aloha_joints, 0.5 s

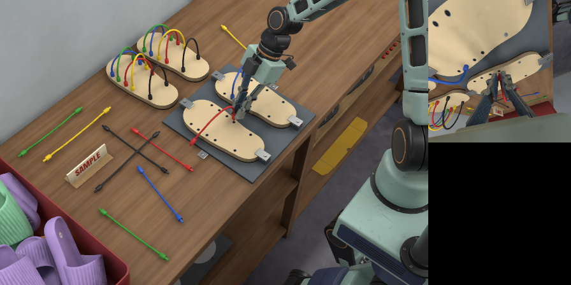R joints 50 43 41 113 1 33 -91, 495 -11 72, 12 44 -89, -96 29 1, 10. Torso joints 352. Base. Camera -46 761 1191, 38 -46 -80, -77 -63 0
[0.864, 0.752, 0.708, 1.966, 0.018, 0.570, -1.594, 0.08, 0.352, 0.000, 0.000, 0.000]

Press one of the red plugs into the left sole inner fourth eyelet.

[0.865, 0.752, 0.708, 1.966, 0.019, 0.570, -1.594, 0.00, 0.352, 0.000, 0.000, 0.000]
